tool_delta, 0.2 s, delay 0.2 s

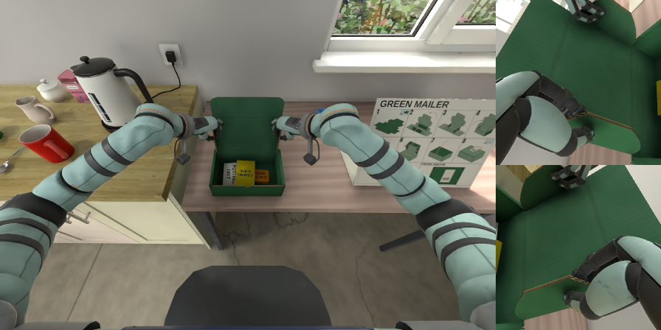R 99 398 405, -6 92 38, -79 -27 55, 3, tips 12 33 102, 17 43 103, 4 54 104. L -103 399 405, 6 93 37, -78 27 -56, 4, tips 12 -32 102, 17 -43 103, 4 -56 103. Base. Head 0 48. Camera 1404, 0 80 60, 100 0 0

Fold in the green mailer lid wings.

R502499500499499499497t503513496i500490496m500495499 L502501500501499501496t502499500i500503500m500501501 B500500500
